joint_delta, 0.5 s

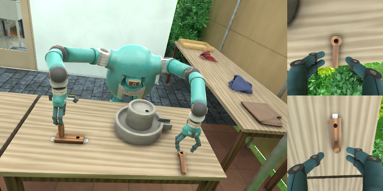R joints 121 77 -84 71 103 -94 21, 602 -377 143, -1 0 -100, 100 0 -1, 55, tips 0 -37 145, 12 36 146, -12 36 147. L joints 132 45 -122 42 -49 74 95, 711 247 90, 8 -1 -100, 17 99 1, 52, tips 0 35 146, 12 -34 147, -12 -34 146. Torso joints 357. Base. Camera 1370 -156 778, -84 17 -51, 10 98 17

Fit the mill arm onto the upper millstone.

R500499500499500500499501t500500500i500500500m500500500 L458457510411505509471499t500500500i500500500m500500500 B500500500
